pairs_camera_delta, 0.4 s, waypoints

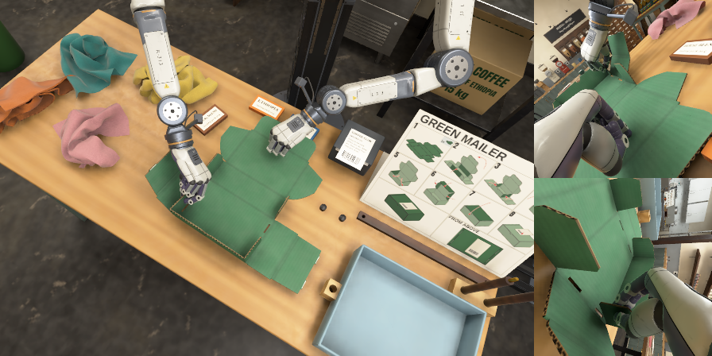R -205 50 873, -40 81 43, 85 50 -17, 0, tips 13 39 124, 24 52 125, 6 51 124, -10 43 56, -22 41 51. L 15 -87 1008, -38 54 75, 74 -31 60, 0, tips 21 -44 80, 17 -47 124, 6 -43 74, -10 -41 66, -22 -39 60. Base. Camera 884, 7 -43 -90

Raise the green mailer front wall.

R: position x=+23 y=-46 z=-5 rotation rx=-4.7 ry=-2.6 rz=+1.3 thumb thumb_x=+10 thumb_y=+28 thumb_z=-13 index index_x=-5 index_y=-17 index_z=-9 middle middle_x=-1 middle_y=-8 middle_z=-3 ring ring_x=+0 ring_y=-1 ring_z=+1 little little_x=+0 little_y=+0 little_z=+0 | L: position x=+1 y=+7 z=+9 rotation rx=+0.2 ry=+0.6 rz=-0.7 thumb thumb_x=+0 thumb_y=+0 thumb_z=+0 index index_x=-2 index_y=-9 index_z=+2 middle middle_x=+0 middle_y=+0 middle_z=+0 ring ring_x=+0 ring_y=+0 ring_z=+0 little little_x=+0 little_y=+0 little_z=+0 | base forward=+0 left=+0 turn_left=+0.0
